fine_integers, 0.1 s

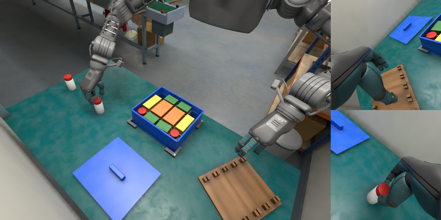R 581 -319 79, 0 0 -100, 100 -7 0, 18, tips 15 23 124, 15 69 126, 6 43 73, -10 40 65. L 535 296 178, 0 0 -100, -90 44 0, 70, tips 15 -4 124, 24 -89 126, 7 -89 126, -10 -40 66. Base. Camera 922 167 630, -61 -27 -74, -48 87 8
58062,-31883,7913,22985,21383,-13,1845,1499,2282,12442,1504,6916,12568,588,4338,7313,-1016,4047,6512,53539,29611,17821,-16580,26616,28,6953,1509,-428,12440,2367,-8868,12562,684,-8893,12586,-982,-4040,6610,0,0,0

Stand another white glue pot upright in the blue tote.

58060,-31884,8511,22987,21380,-13,277,1601,3476,12193,1660,5762,12263,584,4343,7075,-1016,4044,6264,53544,29620,17829,-16581,26616,29,6956,1516,-438,12443,2365,-8888,12561,681,-8913,12588,-980,-4040,6621,-1,1,0
